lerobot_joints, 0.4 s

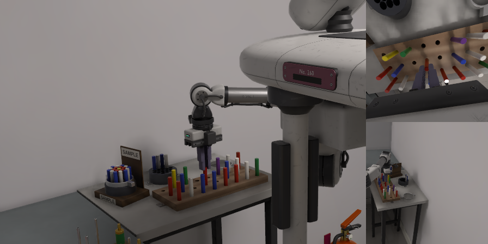R joints 47 100 -80 114 -76 94 -123, 671 88 85, 0 0 -100, 19 -98 0, 10. Torso joints 581. Camera -630 677 576, 90 -36 -24, -39 -92 -6
{"j1.pos": 46.5, "j2.pos": 100.4, "j3.pos": -80.4, "j4.pos": 113.5, "j5.pos": -76.4, "j6.pos": 94.5, "j7.pos": -122.6, "grip.pos": 9, "t1.pos": 581.4}

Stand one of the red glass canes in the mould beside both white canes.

{"j1.pos": 43.7, "j2.pos": 104.2, "j3.pos": -76.2, "j4.pos": 106.6, "j5.pos": -72.0, "j6.pos": 98.8, "j7.pos": -125.0, "grip.pos": 0, "t1.pos": 581.3}
